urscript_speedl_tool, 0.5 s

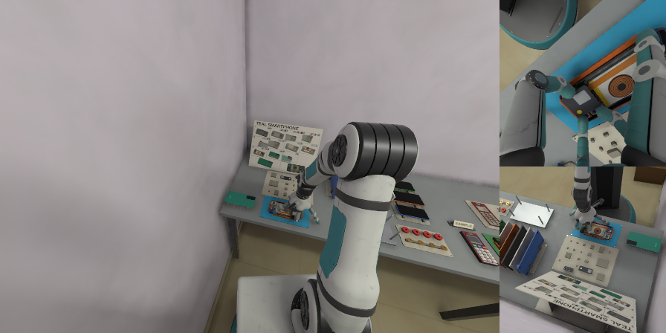R 240 763 463, 0 100 0, 26 0 97, 45, tips 0 -31 133, 106 -34 135, 18 24 132, -17 25 133, -106 -34 135. Base. Camera 780, 0 69 73, 100 0 0

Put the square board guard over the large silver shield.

speedl(in_tool([0.000, 0.000, 0.009, 0.00, 0.00, 0.00]), a=5)
rq_move(184)
set_thumb([0.000, 0.000, 0.000])
set_index([0.000, 0.000, 0.000])
set_middle([0.000, 0.000, 0.000])
set_ring([0.000, 0.000, 0.000])
set_little([0.000, 0.000, 0.000])
set_base([0.000, 0.000, 0.000])
